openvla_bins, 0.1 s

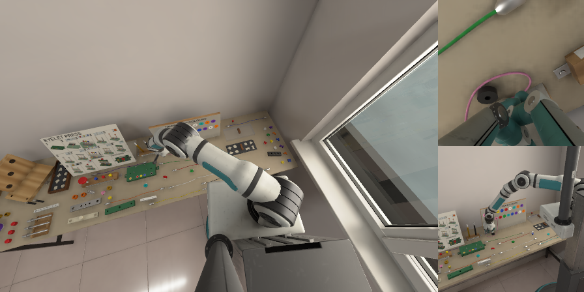R -386 39 1069, -9 19 98, -25 -95 16, 21, tips 0 31 91, -17 8 109, 7 10 147, -8 10 147, 3 2 128. Base. Camera 996, 0 -48 -88

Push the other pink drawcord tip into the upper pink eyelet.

128 130 135 127 129 128 31 128 128 128 128 128 128 128 128 128 128 128 128 128 128 128 128 128 128
